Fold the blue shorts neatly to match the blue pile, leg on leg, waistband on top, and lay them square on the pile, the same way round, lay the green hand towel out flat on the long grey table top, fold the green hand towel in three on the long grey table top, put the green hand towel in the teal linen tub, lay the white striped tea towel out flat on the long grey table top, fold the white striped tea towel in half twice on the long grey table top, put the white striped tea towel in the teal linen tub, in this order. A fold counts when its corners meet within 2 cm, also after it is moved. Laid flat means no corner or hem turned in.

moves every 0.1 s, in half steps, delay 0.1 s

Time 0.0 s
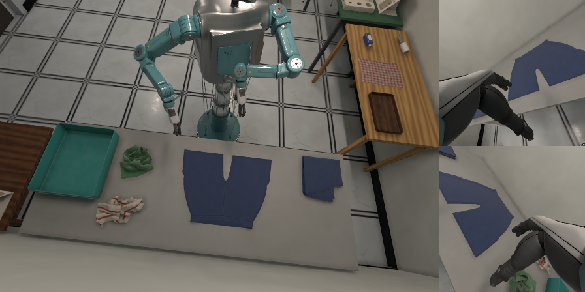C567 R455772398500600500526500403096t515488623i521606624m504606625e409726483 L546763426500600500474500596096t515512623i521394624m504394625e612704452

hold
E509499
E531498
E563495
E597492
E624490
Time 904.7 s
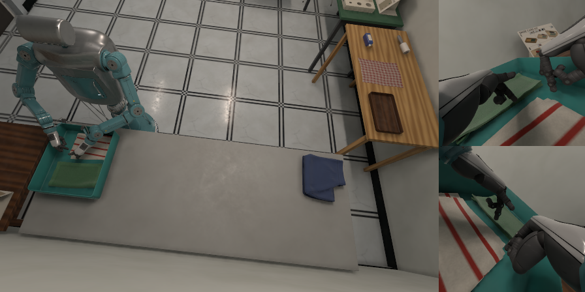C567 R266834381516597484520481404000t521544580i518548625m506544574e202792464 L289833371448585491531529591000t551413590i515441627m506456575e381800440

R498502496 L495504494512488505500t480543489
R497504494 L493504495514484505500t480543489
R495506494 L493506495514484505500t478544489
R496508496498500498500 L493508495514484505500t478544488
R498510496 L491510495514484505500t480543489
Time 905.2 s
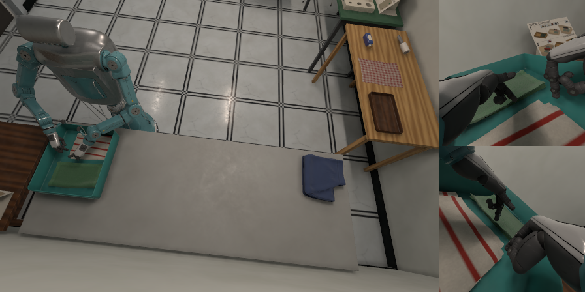C567 R266835380516597484520481404000t521544580i518548625m506544574e202792464 L287834369445583494518519596000t551413590i515442627m506456575e376802441

R498512496 L488512497516484505500t480542490
R498516496 L488516497514486503500t480543489
R498520498498500500500e500500500 L484518499510488503500t480543490
R498522500e502502502 L484520501508492501500t480543489
R498520500 L486520503t480542490
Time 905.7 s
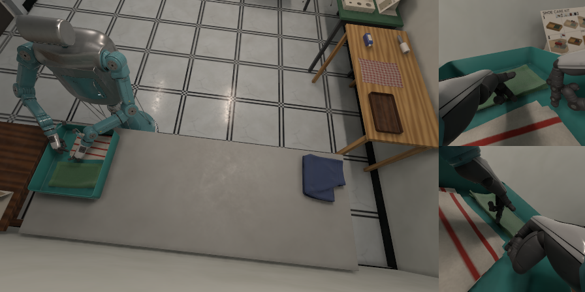C567 R265838379517597483520479404000t521544580i518548625m506544574e202792464 L284838369442582497505507600000t551413590i515442627m506456575e368803443

R500518502 L490518505t478544489
R502514502 L492516505t480543489
R500510500 L494510505t480542490
R500504500 Lt478544488
Lt478544488
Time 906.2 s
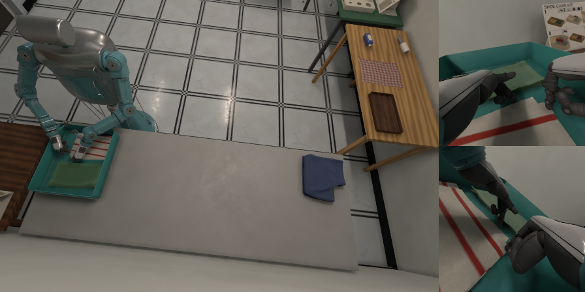C567 R265843379517597482520479404000t521544580i518548625m506544574e203793465 L282842370442582498503505600000t551413590i515442627m506456575e365804444

Lt480543489
Lt480542490
Lt478544488
Lt480543490
L500500498t480543489
R500502502 L500502496t478544489
R500504502 L498502498t480542490
Lt480543490
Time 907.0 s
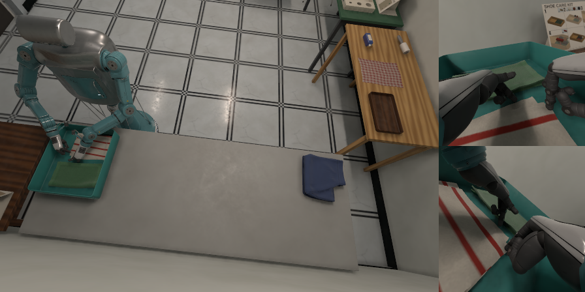C567 R265843379517597482520479404000t521544580i518548625m506544574e203793465 L281843369442582498503505600000t551413590i515442627m506456575e365804444

R500504500 L498502502t480542490
Lt478544488
R500504502 L498502500t478544489
L498502500t480542490
R500504500 Lt480542490
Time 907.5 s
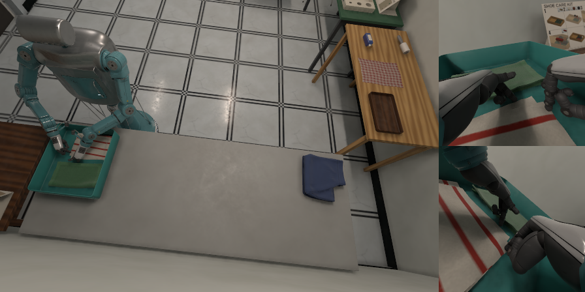C567 R265844379517597482520479404000t521544580i518548625m506544574e204794466 L281843369442582498503505600000t551413590i515442627m506456575e364804444

L500502500t478544488
L500502500t480543490
Lt480543490
Lt478544489
Lt480542490
Ri499500500 Lt480543489
R498502500 L500502500t478544489
L500506500t478544489
L500506502t478544489
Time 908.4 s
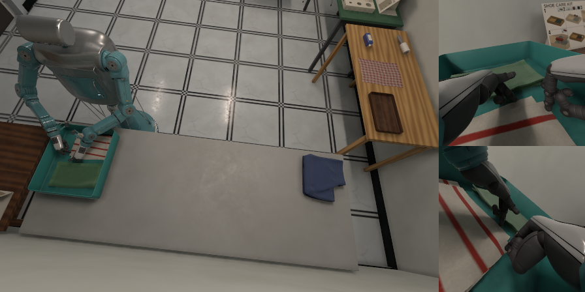C567 R265844379517597482520479404000t521544580i517548625m506544574e204794466 L281843370442582498503505600000t551413590i515442627m506456575e364804444

R500502500 L500504502t478542490i497507498
Lt477542490i498508498
Lt475543490i499510497
Lt475541491i499511497
Lt475541491i500512496
Lt473542490i501512496
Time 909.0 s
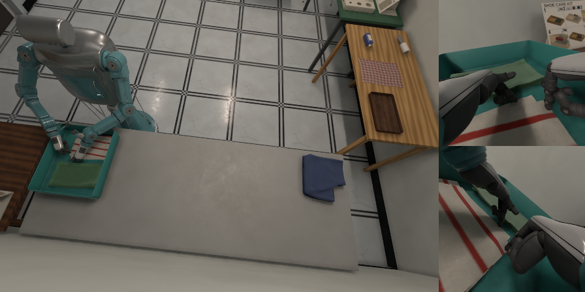C567 R265844379517597482520479404000t521544580i517548624m506544574e204794466 L281844370442582498503505600000t551413590i516443627m506456575e364804444

Lt474541491i501513496
Ri500501500 Lt474541491i501512497
Lt472542491
R498502500 Lt471542490
Lt472540491i502513495
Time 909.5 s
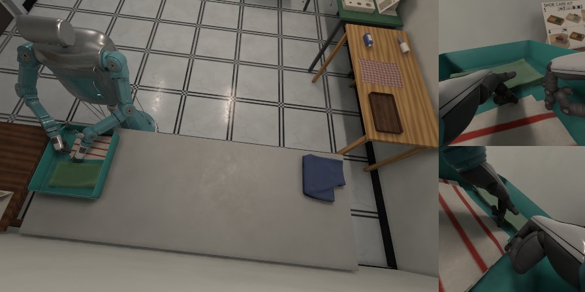C567 R265844379517597482520479404000t521544580i517547624m506544574e204794466 L281844370442582498503505600000t552413590i516447626m506456575e364804444

R500502500i499503501 Lt472540492i502514495
Lt472540491i503515494
R500504500 Lt470541491
R502504498i499503501 Lt471540492i501508497
R502504496 Lt471539492i499499501
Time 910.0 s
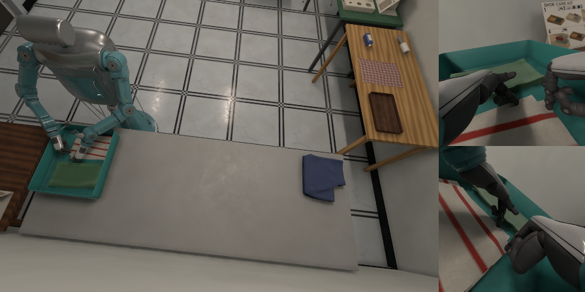C567 R265844379517597482520479404000t521544580i517547624m506544574e204794466 L281844370442582498503505600000t552413591i518453624m506456575e364804444

R503504492 Lt470541491i499497501
R503504492i499503501 Lt472539492i500499500
R505502491 Lt472540491i501504499
R505502490 Lt471541490i501507498
R505504490 Lt472540491i501508498
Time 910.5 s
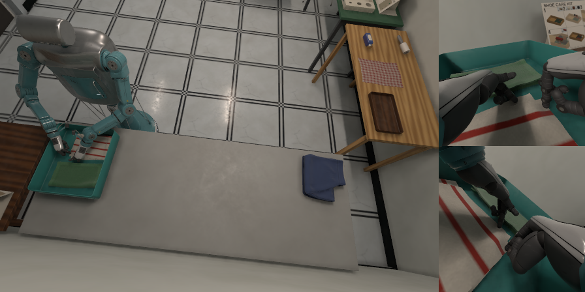C567 R265844378517597482520479404000t521544580i517548624m506544574e205794465 L281844370442582498503505600000t551413591i516445626m506456575e364804444

R503504492 Lt472539492
R503502494 Lt471541490i502509498
Lt472540491
Lt472539492
Lt471541490i502511497
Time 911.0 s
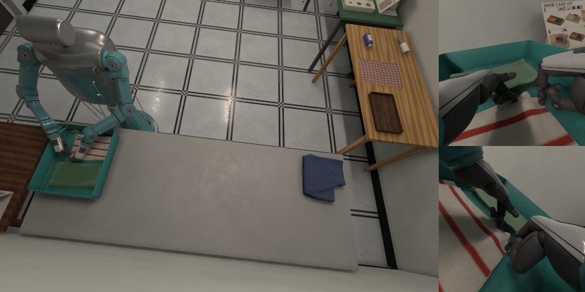C567 R266844376517597482520479404000t521544580i517548625m506544574e206794463 L281844370442582498503505600000t552414591i516445627m506456575e364804444

Lt472540491i502512496
Lt472540491i502513496
Lt471541490i502512496
Lt470541491
R500502500 Lt472540491i502513495
R498502502 Lt471541490i503514495
R496502504 Lt471541490
R495502507 Lt472539492i502514494
R493502509i499500500 Lt470541490i500510496
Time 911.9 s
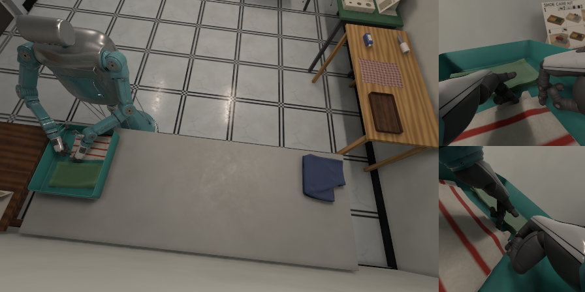C567 R266844377517597482520479404000t521544580i517550625m506544574e206794464 L281844370442582498503505600000t552414591i519450625m506456575e364804444

R493502509i500499500 Lt469541490i497503499
R493502509i500498499 Lt470539491i495499500
R495502509 Lt471539491i499500500
R495502509i500498499 Lt470541490i500501500
Ri500497499 Lt472539492i501504499
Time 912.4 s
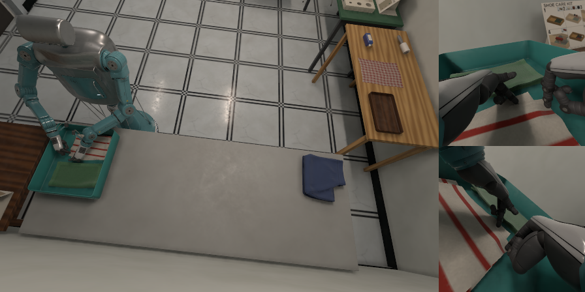C567 R264844379517597482520479404000t521544580i517549625m506544574e204794466 L281844370442582498504505600000t552414591i517448626m506456575e364804444

R496500502i500496499 Lt472540491i501507498
Lt471541490
Ri500499500 Lt471539492i501509497
Ri500501500 Lt472539492i501507498
L500502500t470541490
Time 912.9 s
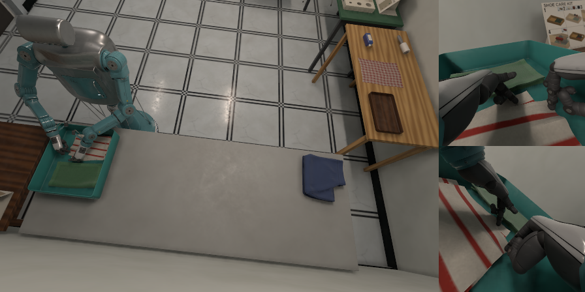C567 R264844380517597482520479404000t521544580i517546624m506544574e203794466 L281844370442582498503505600000t552414591i517448626m506456575e364804444

Lt471539492i502509497
R500498500 Lt472540491i501508498
R502494500i499502501 Lt470541490
R502486500502502500500 Lt472539492i501508497
R502480502502504498500i500502501 Lt470541490i502510496
R500478504504508496500i500502501 Lt472539492i502511496
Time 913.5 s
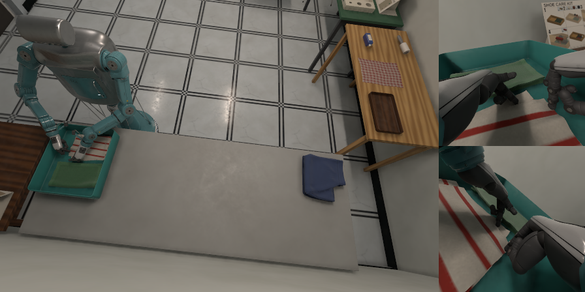C567 R264843380517597483519479404000t521544580i517546624m506544574e203793466 L281844370442582498503505600000t552414591i517449626m506456575e364804444

R499478506509512491500 Lt471539491i502509497
R501480508513516489500 Lt470541490
R501484510513520489500 Lt471539492i502509497
R501488512513520491500 Lt471539492
R501490510513518493500 Lt471540491
